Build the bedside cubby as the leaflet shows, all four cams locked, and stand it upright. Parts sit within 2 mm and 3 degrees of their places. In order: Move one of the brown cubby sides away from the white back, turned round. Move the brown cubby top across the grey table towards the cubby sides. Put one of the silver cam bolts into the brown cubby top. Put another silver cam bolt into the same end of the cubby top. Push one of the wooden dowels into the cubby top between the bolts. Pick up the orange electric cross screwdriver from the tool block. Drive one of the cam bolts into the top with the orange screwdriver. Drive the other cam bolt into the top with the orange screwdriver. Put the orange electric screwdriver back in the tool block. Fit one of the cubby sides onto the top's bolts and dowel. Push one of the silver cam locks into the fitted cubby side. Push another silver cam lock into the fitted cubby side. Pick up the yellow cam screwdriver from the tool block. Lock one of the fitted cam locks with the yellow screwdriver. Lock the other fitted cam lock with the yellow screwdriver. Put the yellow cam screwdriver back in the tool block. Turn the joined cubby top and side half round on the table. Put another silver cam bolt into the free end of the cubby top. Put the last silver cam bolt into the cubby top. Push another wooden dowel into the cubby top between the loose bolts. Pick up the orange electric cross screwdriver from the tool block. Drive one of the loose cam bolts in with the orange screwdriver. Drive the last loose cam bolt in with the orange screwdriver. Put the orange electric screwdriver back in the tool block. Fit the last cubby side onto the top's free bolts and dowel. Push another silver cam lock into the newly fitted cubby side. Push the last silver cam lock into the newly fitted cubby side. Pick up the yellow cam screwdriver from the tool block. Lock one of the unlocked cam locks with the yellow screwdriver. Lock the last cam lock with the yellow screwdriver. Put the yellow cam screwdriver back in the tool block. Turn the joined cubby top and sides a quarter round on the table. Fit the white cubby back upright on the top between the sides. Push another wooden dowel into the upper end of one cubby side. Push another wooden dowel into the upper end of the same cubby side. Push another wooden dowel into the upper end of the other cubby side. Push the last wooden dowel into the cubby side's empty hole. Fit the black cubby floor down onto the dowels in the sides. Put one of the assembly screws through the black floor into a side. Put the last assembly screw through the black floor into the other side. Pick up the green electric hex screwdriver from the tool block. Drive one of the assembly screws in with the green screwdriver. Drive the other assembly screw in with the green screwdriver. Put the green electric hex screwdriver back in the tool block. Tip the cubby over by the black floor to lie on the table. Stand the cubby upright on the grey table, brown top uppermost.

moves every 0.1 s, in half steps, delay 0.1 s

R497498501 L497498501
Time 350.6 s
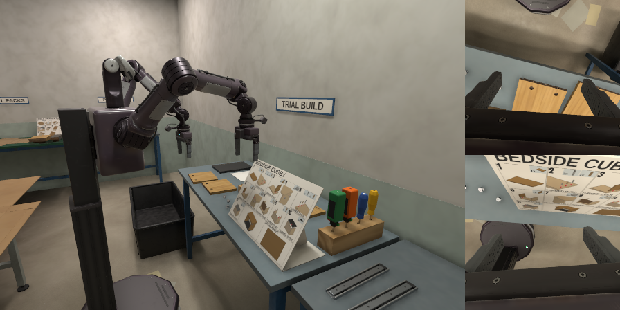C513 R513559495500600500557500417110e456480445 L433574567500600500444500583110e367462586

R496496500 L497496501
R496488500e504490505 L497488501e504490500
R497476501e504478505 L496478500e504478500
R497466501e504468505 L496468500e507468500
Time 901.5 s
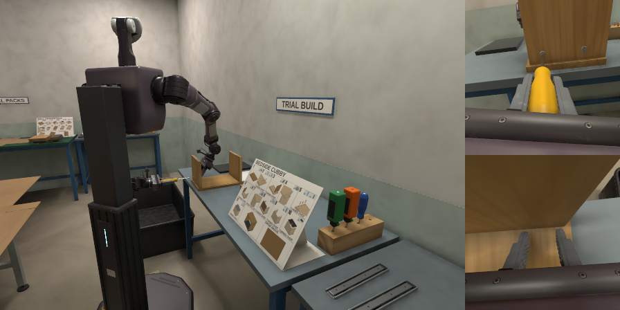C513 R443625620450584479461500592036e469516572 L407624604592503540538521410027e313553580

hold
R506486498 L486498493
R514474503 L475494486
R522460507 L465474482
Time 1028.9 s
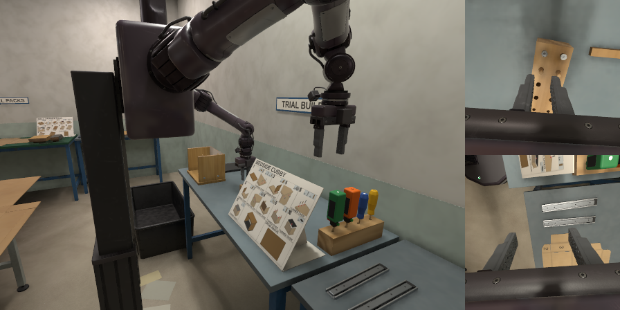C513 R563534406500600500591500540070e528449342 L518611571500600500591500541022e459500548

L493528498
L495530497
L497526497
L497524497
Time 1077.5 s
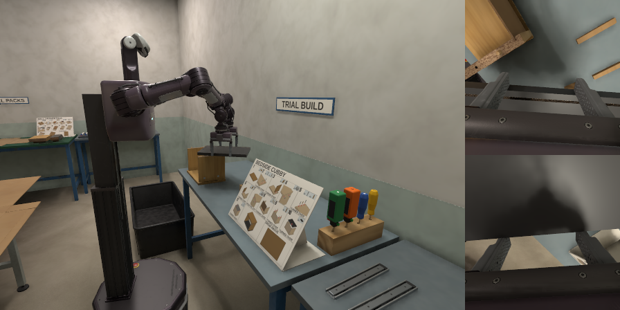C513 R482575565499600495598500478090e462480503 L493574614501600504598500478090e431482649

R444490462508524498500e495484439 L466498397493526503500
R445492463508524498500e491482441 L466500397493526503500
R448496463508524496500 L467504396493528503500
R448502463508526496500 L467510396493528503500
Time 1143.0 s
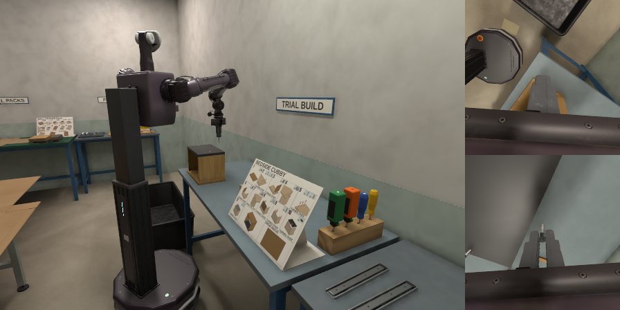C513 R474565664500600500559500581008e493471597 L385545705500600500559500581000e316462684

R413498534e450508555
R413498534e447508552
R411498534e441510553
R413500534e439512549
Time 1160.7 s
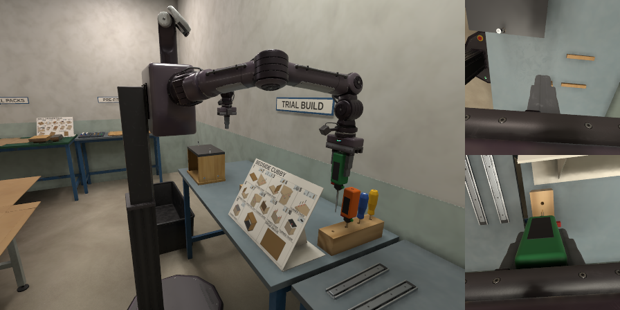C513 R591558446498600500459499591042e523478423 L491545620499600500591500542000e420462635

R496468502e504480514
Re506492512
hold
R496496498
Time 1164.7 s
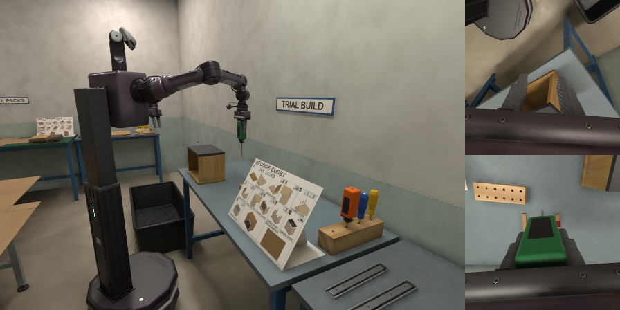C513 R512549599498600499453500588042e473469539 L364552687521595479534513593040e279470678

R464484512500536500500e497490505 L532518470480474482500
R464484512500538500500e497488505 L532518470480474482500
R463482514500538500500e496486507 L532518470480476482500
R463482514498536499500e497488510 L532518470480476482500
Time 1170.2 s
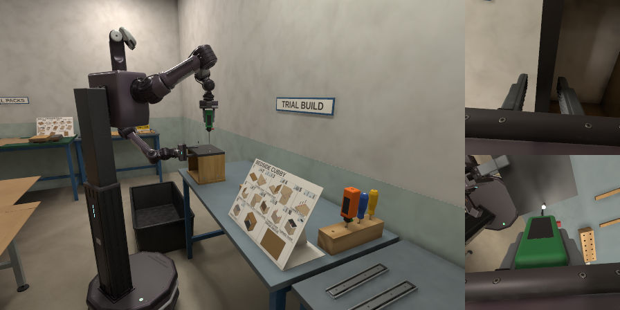C513 R463535620499600500599501516042e466451547 L441586646592500540500600500040e320552651

L496498500500500500460
hold
hold
hold
hold
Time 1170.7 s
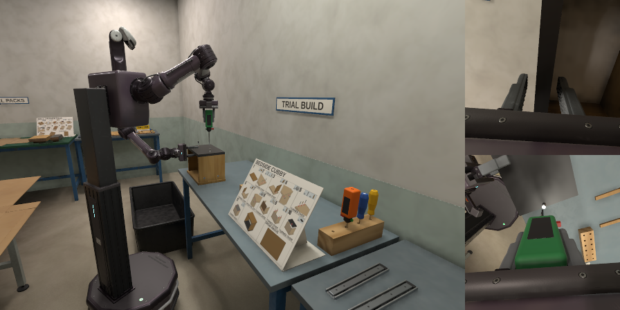C513 R463535620499600500599501516042e466451547 L441586646592500540500600500036e320552651

hold
hold
hold
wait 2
R498506499503500499500
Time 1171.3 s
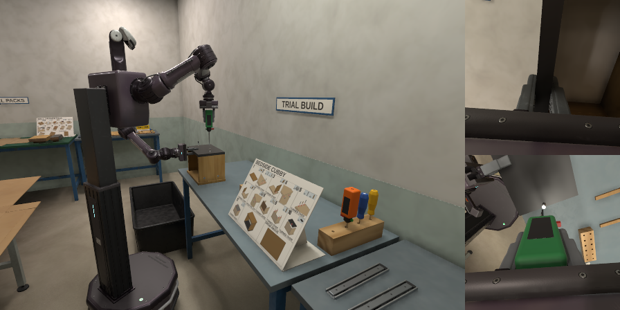C513 R463535620499600500599501516042e466451547 L441586646592500540500600500016e320552651

R499514497505500498500
R499516497
R499514497
R498512499
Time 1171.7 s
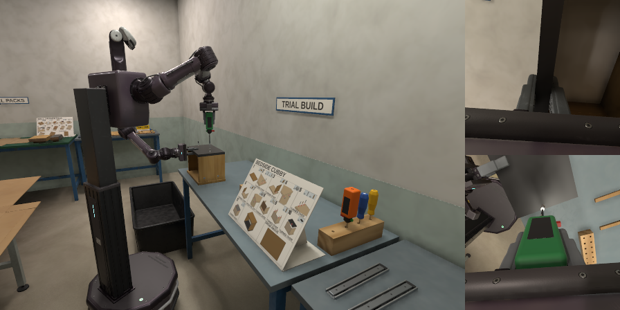C513 R464538620500600502599500516042e467453546 L441586646592500540500600500016e320552651

R496510500
R496508500
R496508498
R496510498
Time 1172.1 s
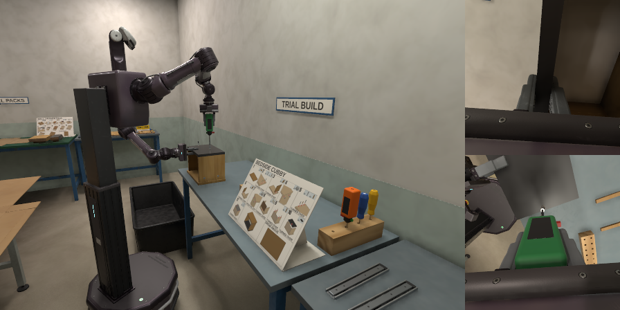C513 R464540620500600502599500516042e468454546 L441586646592500540500600500016e320552651

R496510498
R496512498
hold
hold
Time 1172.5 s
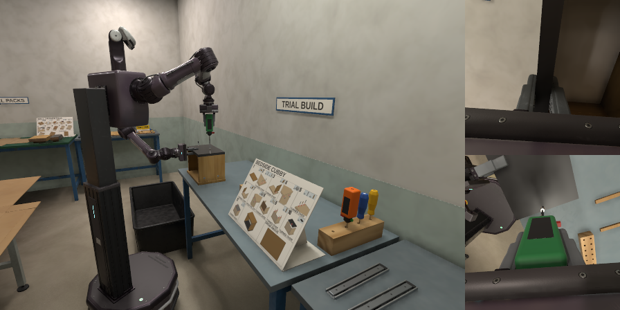C513 R464541620500600502599499516042e468454547 L441586646592500540500600500016e321552651

hold
R496510498
R496510498
R496510498
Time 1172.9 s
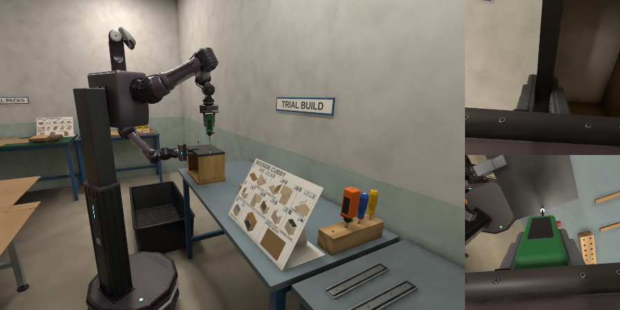C513 R464541620500600502599499517042e468454547 L441586646592500540500600500016e320552651

hold
hold
R496508498
R496508498
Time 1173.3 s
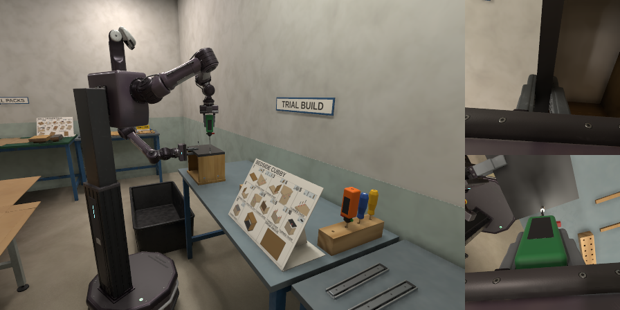C513 R464542620500600502599499517042e468454547 L441586646592500540500600500016e320552651

hold
hold
R496506498
R496506498
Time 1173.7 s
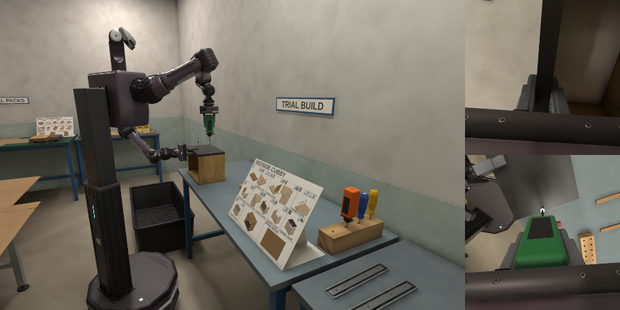C513 R464542620500600502599500517042e468455547 L441586646592500540500600500016e320552651

hold
hold
R496506500
hold
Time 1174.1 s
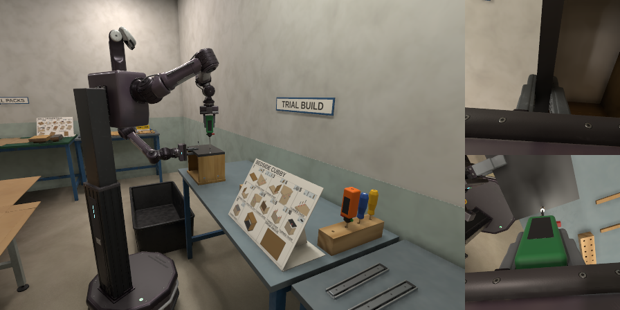C513 R464543620500600502599500517042e468455547 L441586646592500540500600500016e320552651

hold
R496506498
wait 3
R496508498
hold
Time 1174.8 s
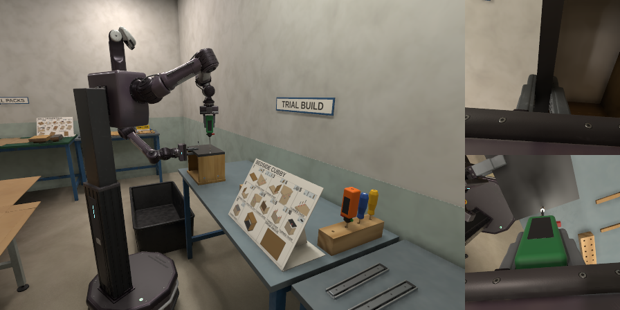C513 R464543620500600502599500517042e468455547 L441586646592500540500600500016e320552651

hold
R496510498
hold
hold
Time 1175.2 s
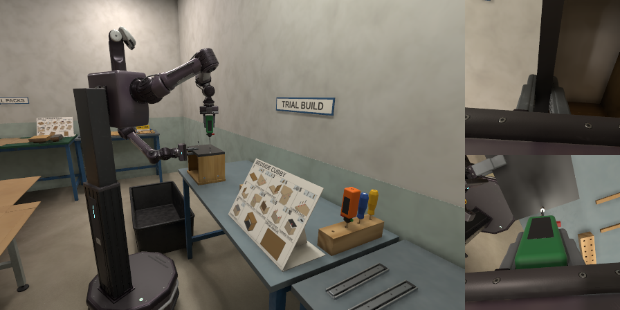C513 R464543620500600502599499517042e468455547 L441586646592500540500600500016e320552651

hold
hold
hold
hold
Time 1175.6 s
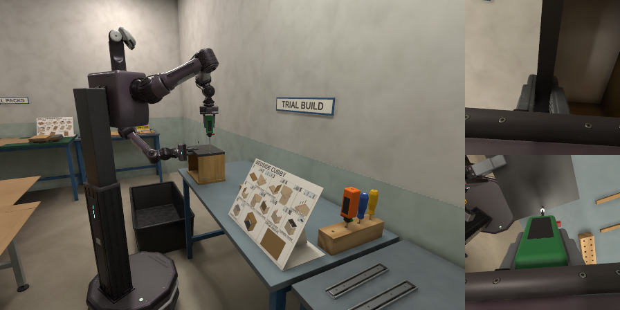C513 R464543620500600502598500517042e468455547 L441586646592500540500600500016e320552651

R496508498
R496508498
R496508498
R496508498
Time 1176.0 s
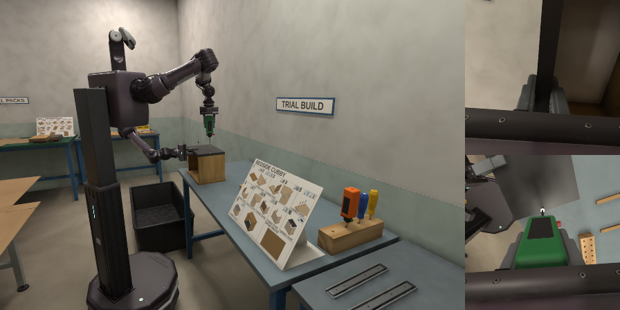C513 R464543620500600502598500517042e468455547 L441586646591500540500600500016e320552651

R496508498
R496508498
R496508498
R496510498
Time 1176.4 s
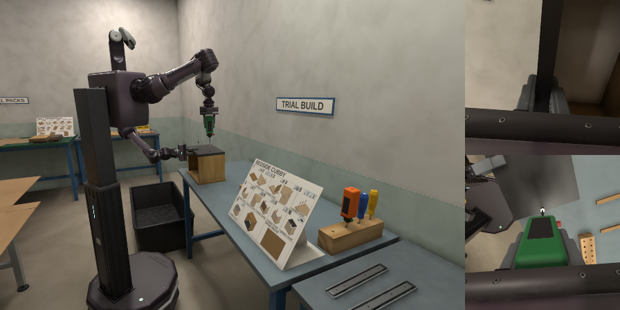C513 R464544620500600502598500518042e468455547 L441586646591500540500600500016e320552651

hold
hold
hold
R496510498
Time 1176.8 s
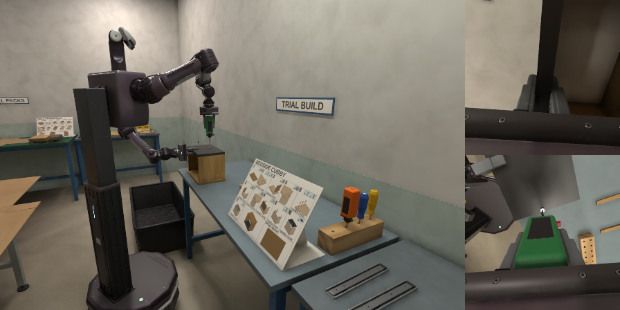C513 R464544620500600502598499518042e469455547 L441586646591500540500600500016e321552651

hold
hold
hold
R496510498
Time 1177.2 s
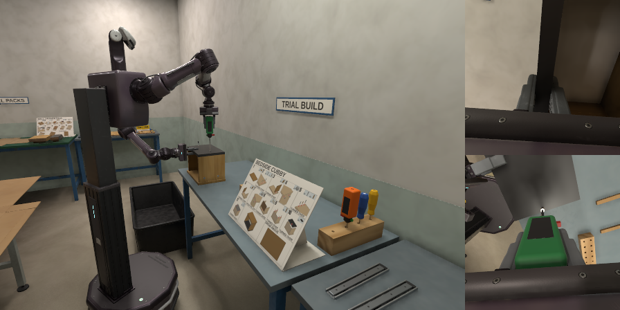C513 R464544620500600502598499518042e469455547 L441586646591500540500600500016e321552651

hold
hold
hold
R496510498
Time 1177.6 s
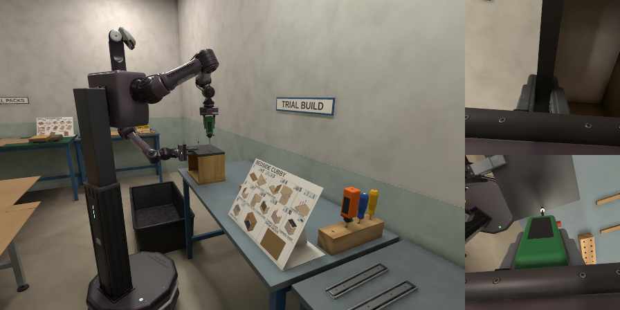C513 R464545620500600502598499518042e469456547 L441586646591500540500600500016e321552651

hold
hold
hold
R496510498
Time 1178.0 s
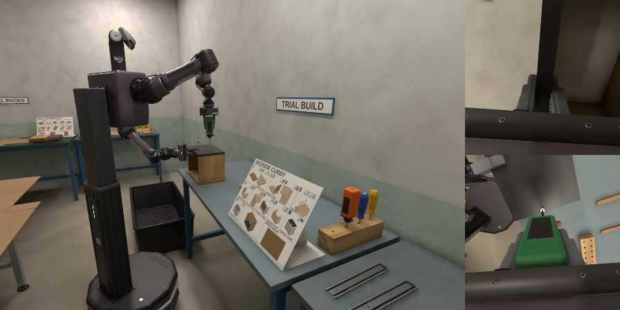C513 R464545620500600502598499518042e469456547 L441586646591500540500600500016e321552651

hold
hold
hold
R496508498
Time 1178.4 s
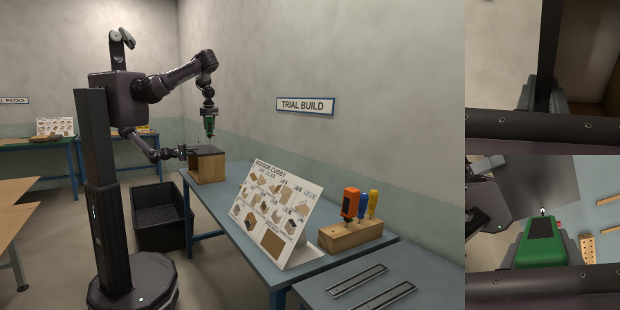C513 R464545620500600502598499518042e469456548 L441586646591500541500600500016e321552651

R496508498
R496508498
R496508498
R496508498
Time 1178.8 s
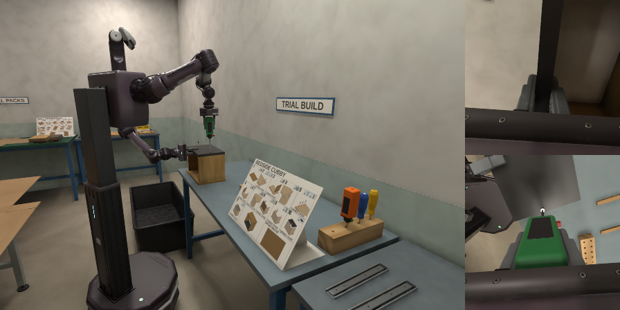C513 R464546620500600502598499518042e469456548 L441586646591500541500600500016e321552651

R496508498
R496508498
R496508498
R496508498
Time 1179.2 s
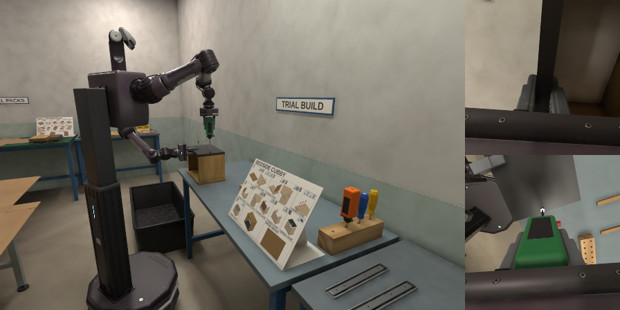C513 R464546620500600502598499519042e469456548 L441586646591500541500600500016e321552651

Re499498502
R496510498
hold
hold
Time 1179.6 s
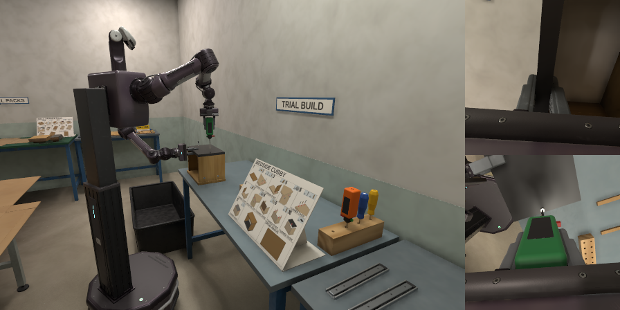C513 R464546620500600502598499519042e468455548 L441586646591500541500600500016e321552651

hold
hold
hold
hold
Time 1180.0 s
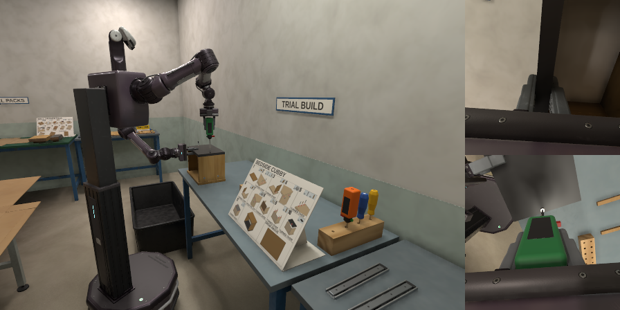C513 R464546620500600502598499519042e468455548 L441586646591500541500600500016e320552651

hold
R496506498
R496506498
R496506498
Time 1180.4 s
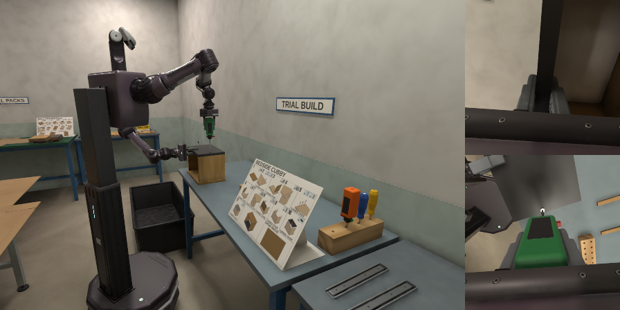C513 R464547620500600502598500519042e469455548 L441586646591500540500600500016e320552651

R496508498
hold
hold
hold
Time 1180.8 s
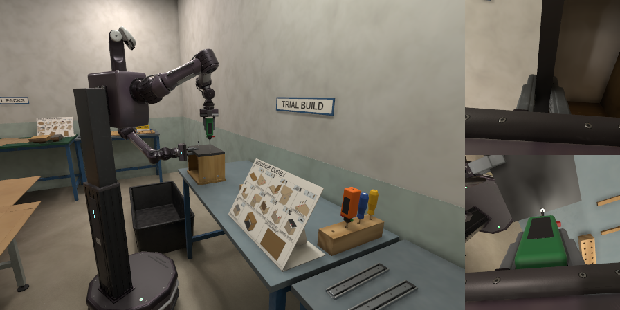C513 R464547620500600502598499519042e469456548 L441586646591500540500600500016e320552651

R496508498
hold
R496508498
hold
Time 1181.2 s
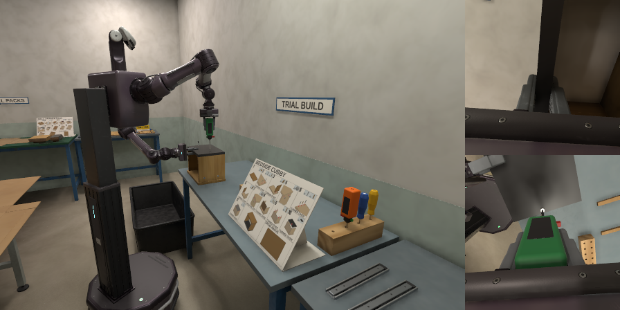C513 R464547620500600502598499519042e469456548 L441586646591500540500600500016e320552651

R496508498
hold
R496510498
hold
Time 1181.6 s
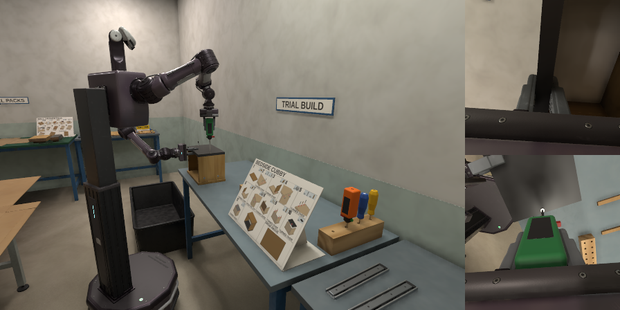C513 R464547620500600502598499519042e469456548 L441586646591500541500600500016e321552651

hold
R496512498502508501500
hold
hold
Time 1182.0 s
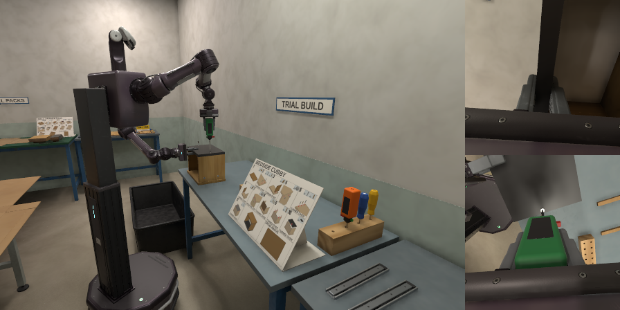C513 R464547620500600502598499519042e469456548 L441586646591500541500600500016e321552651

hold
R498510499
R498510499
hold
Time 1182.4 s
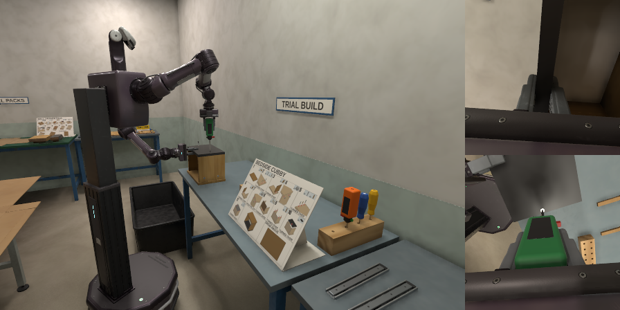C513 R464548620500600502598499520042e469456548 L441586646591500541500600500016e321552651

R496510498
R496510498
hold
R498510499
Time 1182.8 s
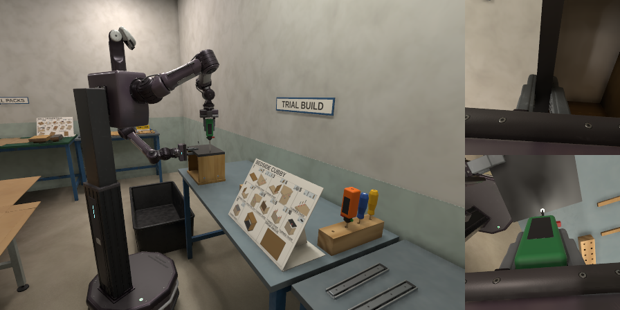C513 R464548620500600502598499520042e469456548 L441586646591500541500600500016e321552651

hold
hold
R496510498
hold
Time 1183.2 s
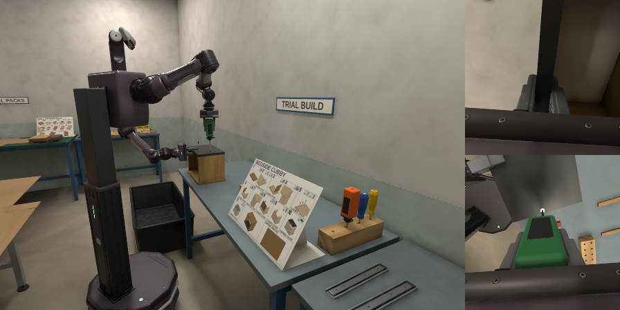C513 R464548620500600502598500520042e469456548 L441586646591500540500600500016e320552651

hold
R498510499
hold
R498512499
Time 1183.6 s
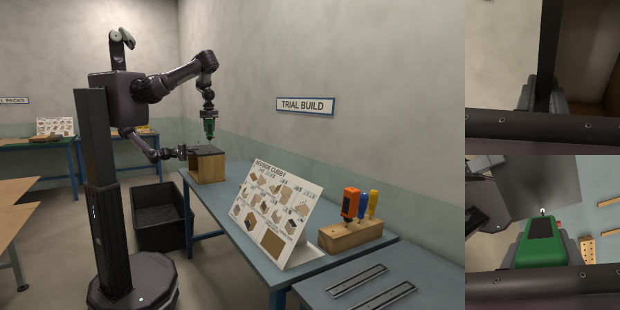C513 R464548620500600502598499520042e469456548 L441586646591500540500600500016e321552651

hold
hold
R496514498
hold
hold
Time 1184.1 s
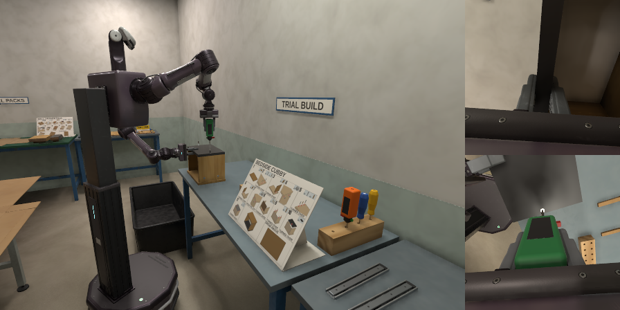C513 R464548620500600502598499520042e469456548 L441586646591500541500600500016e321552651

hold
R498504499
R498496499
R498486499
R496476498
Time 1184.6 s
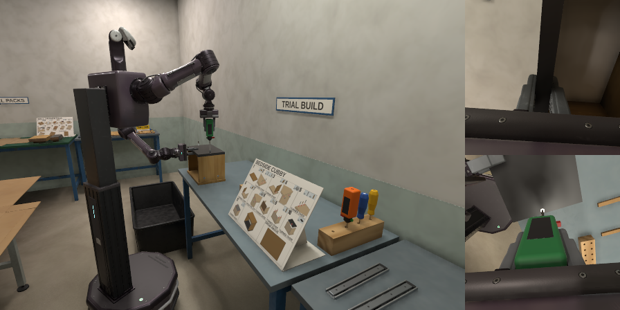C513 R464548620500600502598500520042e469456548 L441586646591500541500600500016e320552651

R496464500
R496456500
R494476499
hold
